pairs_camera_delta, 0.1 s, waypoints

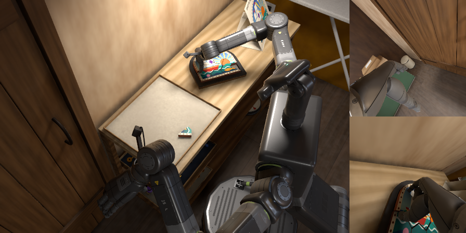R 124 -262 1634, 1 57 82, -18 -81 56, 40, tips 15 7 124, 15 82 126, 6 44 69, -10 41 62, -22 40 56. L -143 227 913, 2 57 82, 93 -31 19, 96, tips 15 12 123, 21 -106 124, 4 -106 125, -13 -107 122, -28 -104 102. Base. Camera 1240, -1 -57 -82

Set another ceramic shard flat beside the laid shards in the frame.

R: position x=+0 y=-3 z=-9 rotation rx=-0.4 ry=+0.2 rz=-0.2 grip=+5 thumb thumb_x=+0 thumb_y=-4 thumb_z=+0 index index_x=+0 index_y=+6 index_z=+0 middle middle_x=+0 middle_y=+0 middle_z=+1 ring ring_x=+0 ring_y=+0 ring_z=+0 little little_x=+0 little_y=+0 little_z=+0 | L: position x=+0 y=+0 z=+0 rotation rx=+0.1 ry=+0.1 rz=-0.1 | base forward=+0 left=+0 turn_left=+0.0
